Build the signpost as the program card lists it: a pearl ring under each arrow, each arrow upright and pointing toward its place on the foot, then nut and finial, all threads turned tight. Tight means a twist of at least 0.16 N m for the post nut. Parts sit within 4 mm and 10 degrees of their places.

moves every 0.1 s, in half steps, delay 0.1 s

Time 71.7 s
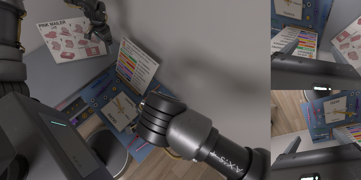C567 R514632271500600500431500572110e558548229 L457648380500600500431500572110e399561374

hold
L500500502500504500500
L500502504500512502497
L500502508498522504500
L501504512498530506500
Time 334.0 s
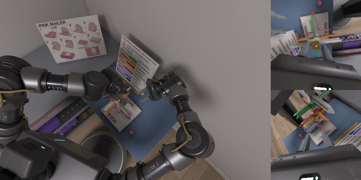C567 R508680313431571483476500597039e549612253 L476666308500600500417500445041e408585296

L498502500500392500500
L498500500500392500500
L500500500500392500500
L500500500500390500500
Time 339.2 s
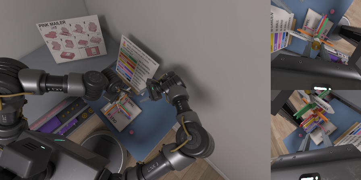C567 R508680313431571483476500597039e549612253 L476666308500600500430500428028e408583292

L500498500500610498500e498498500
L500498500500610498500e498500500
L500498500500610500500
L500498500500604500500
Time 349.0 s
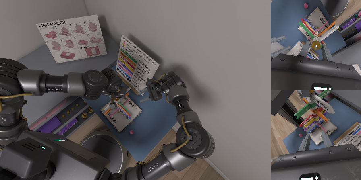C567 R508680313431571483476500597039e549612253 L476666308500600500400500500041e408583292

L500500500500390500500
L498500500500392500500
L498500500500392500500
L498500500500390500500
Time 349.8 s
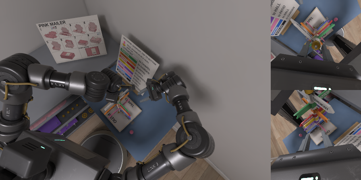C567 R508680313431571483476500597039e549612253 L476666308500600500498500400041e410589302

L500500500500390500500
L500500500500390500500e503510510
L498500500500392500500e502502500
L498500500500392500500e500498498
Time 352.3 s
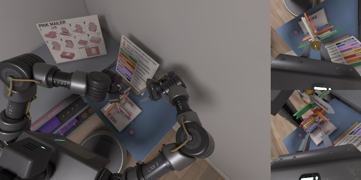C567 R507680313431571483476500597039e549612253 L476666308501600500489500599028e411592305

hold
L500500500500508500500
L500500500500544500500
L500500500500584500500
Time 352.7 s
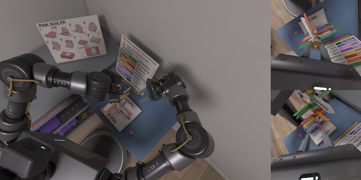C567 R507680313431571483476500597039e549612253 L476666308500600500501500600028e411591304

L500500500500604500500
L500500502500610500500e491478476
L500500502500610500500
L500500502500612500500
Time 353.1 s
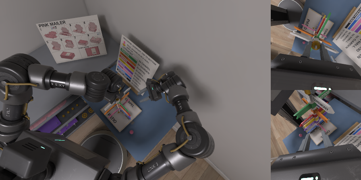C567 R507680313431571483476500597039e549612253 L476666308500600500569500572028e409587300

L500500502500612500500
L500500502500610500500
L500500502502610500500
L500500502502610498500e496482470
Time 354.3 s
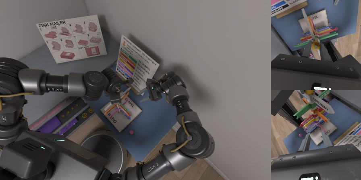C567 R507680313431571483476500597039e549612253 L476667308500600500502500400028e408583292

L500500500500612498500e498500500
L500500500500610500500e498500502
L500498500500612500500e500502504
L500498500500604500500
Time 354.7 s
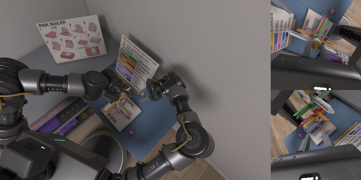C567 R508680313431571483476500597039e549612253 L476667308500600500431500428028e408583292

L500498500500568500500e498500500
L500500502500528500500
hold
R500500500 L500500500
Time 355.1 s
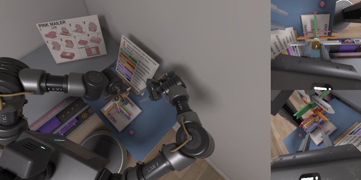C567 R507680313431571483476500597039e549612253 L476667308500600500412500452027e408583293

hold
L500500502500512500500
L500500502500532500500
L500500502500538500500e498500502
hold
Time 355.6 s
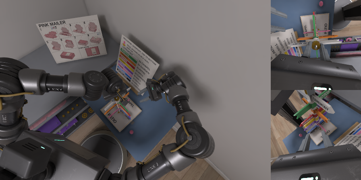C567 R508680313431571483476500597039e549612253 L476667308500600500407500463027e408583292

L500500500500512500500
hold
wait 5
L500502498500506500519
hold
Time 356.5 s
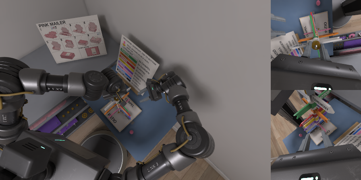C567 R508680313431571483476500597039e549612253 L476667308500600500406500467027e408583293

hold
hold
hold
L498498502
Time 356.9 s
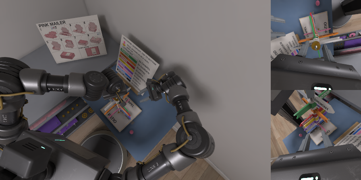C567 R508680313431571483476500597039e549612253 L476667308500600500405500469046e408583293

hold
hold
hold
R499512484 L500482500
R498528464500500500503e527518475 L498462500
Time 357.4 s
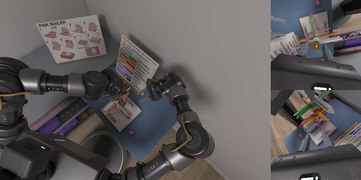C567 R508680313431571483476500597039e550612252 L476667308500600500405500470046e408583292

R497544440e544532458 L496450502
R496554424e553542447 L492452506
R492564415e555552443 L477472521496500498500
R488570417e551554445 L458496538494500498500
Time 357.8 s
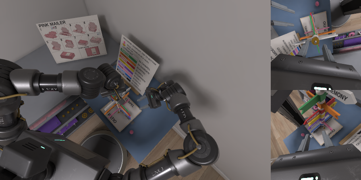C567 R507690300431571483476500597042e560621242 L474657309500600500405500470046e404580290

R480576421e547564450 L439520553492500498500
R474578423500500500503 L429534560490500497500
R470580426 L427538562490500497500e438512573
R464580432 L426538564490500497500e438518575
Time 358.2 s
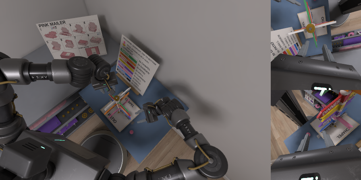C567 R503706284431571484476499597045e568633233 L462661319503600493405501470046e393580302

R463576440e519556483 L426538564490500497500e438524573
R465570446 L425540564490500497500e438528569
R472556456e513550491 L425540564490500497500e438534567
R480538471500500500503e508540494 L425538564490500497500e441536561
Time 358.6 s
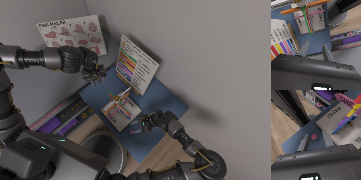C567 R496721271431571483476499597045e571644230 L447670332505599486405501470046e379586317

R489520485e504528496 L425538564490498497500
L425538564490500497500e448534545
L431534558492500498500e454536542
L439530551492500498500
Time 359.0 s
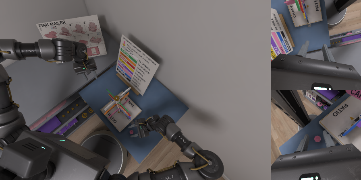C567 R494725269431571483476499597048e572647230 L431677345507597479405501470046e368593327

L452524542
L466516528496500500500
L483508513
hold
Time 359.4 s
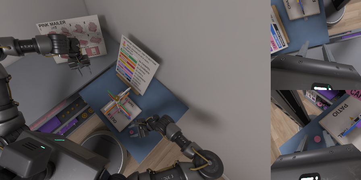C567 R494725269431571483476499597048e572647230 L422682353509596475405501469046e364597330

hold
hold
hold
hold
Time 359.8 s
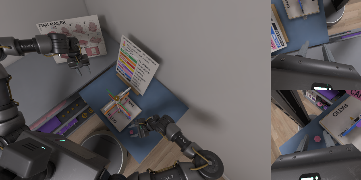C567 R494725269431571483476499597048e572647230 L422682353508596475405500469046e364596330

L502498500
hold
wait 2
R500514500
R500530500
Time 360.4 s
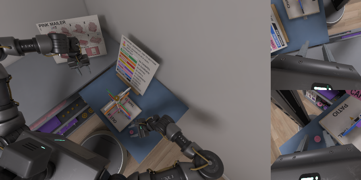C567 R494725269431571483476499597048e572648230 L422682353508597475405500469046e364596330

R500540500
R500538500
R500536498
R500532498
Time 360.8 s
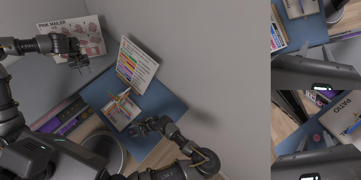C567 R494733269431570483476499597048e572652233 L422682353508597475405500469046e364596330

R500520500
hold
hold
R500498500500500500460
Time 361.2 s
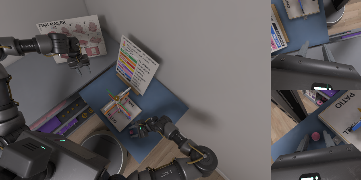C567 R494736269431571483476499597048e572654233 L422682353508597475405500469046e364596330

R500498500500500500460
R500500500500500500460
R500500500500500500463
hold
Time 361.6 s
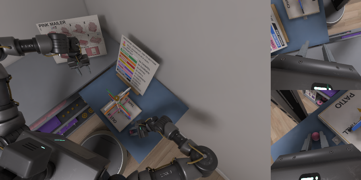C567 R494736269431570483476499597025e572654233 L422682353508597475405500469046e364596330

hold
R500498500
R500482500
R500464500
R500454500500502500500e499468488
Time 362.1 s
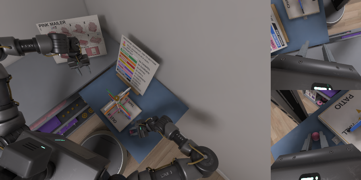C567 R494732269431571483476499597025e572652232 L422682353508596475405500469046e364596330

R498450502e503466486
R496438508500506500500
R493426514500510500500
R493410520500512500500
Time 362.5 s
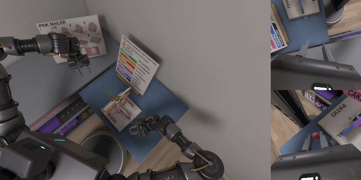C567 R493720270431571487480499598025e572645228 L422682353508596475405500469046e364596330

R491400524498514500500
R489394525498518500500
R489396527500520502500e496454470
R488396529500520502500e493456476
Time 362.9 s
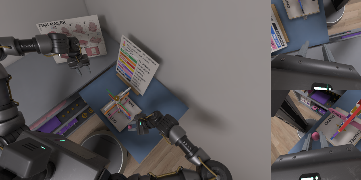C567 R491699275430571495492500600025e572636222 L422682353508596475405500469046e364596330

R486396531500522502500e491460481
R486396537500524500500
R486398539500526500500
R484406545500530500500
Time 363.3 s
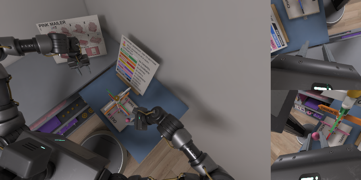C567 R489678282430571506509500600025e570628219 L422682353508597475405500469046e364596330

R481412551502536502500
R481426555502538502500
R481440555500538500500e483462513
R483454551500534500500e481462517
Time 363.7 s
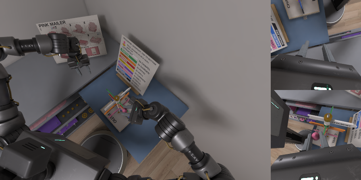C567 R485662293434571524534500594025e567621221 L422682353508597475405500469046e364596330

R486464545500530500500e483468517
R488474535500524500500e487476513
R493482526500518500500
R495490512
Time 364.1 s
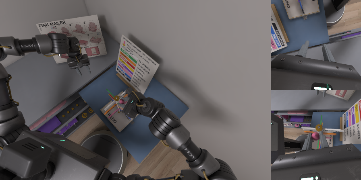C567 R482656301439571535550500586025e563615224 L422682353508596475405500469046e364596330

R498496504502504500500
hold
hold
R487502511
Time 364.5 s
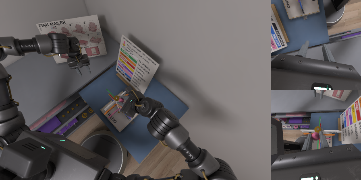C567 R482656302440570537552499585025e563615224 L422682353508597475405500469046e364596330

R473502525
R464502534500498500500
R466502532
R477506521
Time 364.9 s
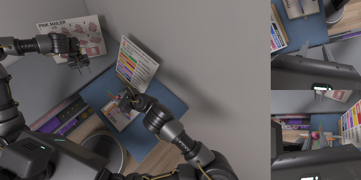C567 R476656307439571536551500586025e560613233 L422682353508596475405500469046e364596330

R489508509
R500510500
R502510498
R500512500
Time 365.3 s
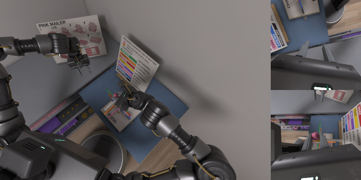C567 R475658308439570537551499586025e560614234 L422682353508597475405500469046e364596330

R498514500
R500516500498500500500
R500514500
R500516500
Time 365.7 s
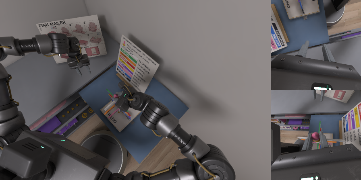C567 R474660308439570537551500586025e560615235 L422682353508597475405500469046e364596330

R500522500
R500528500
R500532500
R500532500
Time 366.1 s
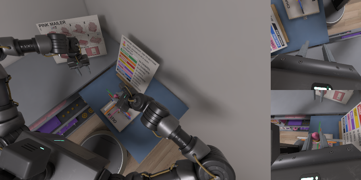C567 R474660308438568538551499586025e561616235 L422682353508597475405501469046e364596330

hold
hold
R500524500e492492508
R500514500
R500508500
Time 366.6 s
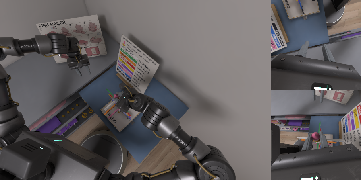C567 R474660308438569538551499586025e560615234 L422682353508597475405501469046e364597330

R500502500
R502498498
R502496498 L502500500
hold
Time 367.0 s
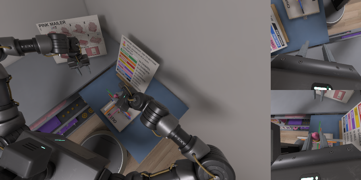C567 R474660309439570537551500586025e560614235 L422682353508596475405500469046e364596330

hold
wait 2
R502498498
R502500498500500500518
hold
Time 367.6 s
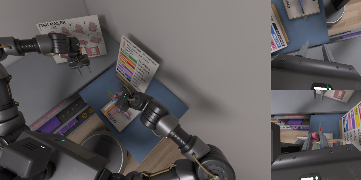C567 R474660308439570537551500586030e560614235 L422682353508596475405500469046e364596330

hold
R498500500 L498500500
hold
hold
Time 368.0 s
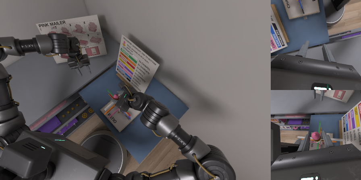C567 R474660308439570537551500586043e560614235 L422682353508596475405500469046e364596330

hold
hold
R512488493
R525476485
R535468480
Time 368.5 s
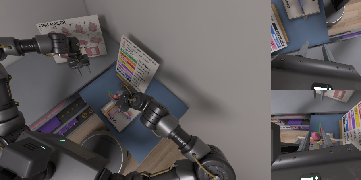C567 R476659308439570537551500586043e561614232 L422682353508596475405500469046e364596330

R541472478500500500508
R557482479
R571492478500500500517
R589504475e523524439
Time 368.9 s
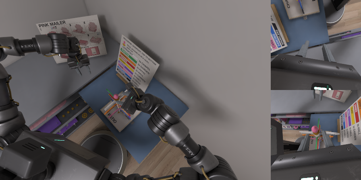C567 R486654303439570537551500586052e565617222 L422682353508596475405500469046e364596330

R600510473498500500510e521526437
R606510472e519528439
R604512473500500498507e515528447
R599510475500500498500e511522452
